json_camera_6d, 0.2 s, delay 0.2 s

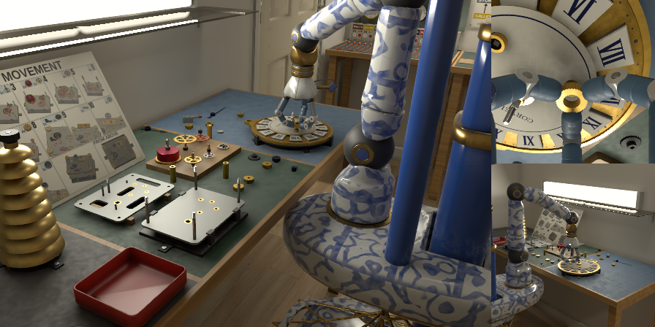R 148 -104 1293, -3 91 42, -38 38 -84, 20, tips 0 -19 132, 15 8 132, -16 8 131. Base. Camera 1269, 2 -91 -41
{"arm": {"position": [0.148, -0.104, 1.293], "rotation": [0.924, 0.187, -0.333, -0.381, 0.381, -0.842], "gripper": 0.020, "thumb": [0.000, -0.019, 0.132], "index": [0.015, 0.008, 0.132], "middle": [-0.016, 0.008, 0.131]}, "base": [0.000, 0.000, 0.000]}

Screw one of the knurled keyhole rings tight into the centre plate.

{"arm": {"position": [0.145, -0.095, 1.296], "rotation": [0.924, 0.187, -0.333, -0.381, 0.381, -0.842], "gripper": 0.005, "thumb": [0.000, -0.015, 0.129], "index": [0.008, 0.004, 0.127], "middle": [-0.009, 0.004, 0.127]}, "base": [0.000, 0.000, 0.000]}
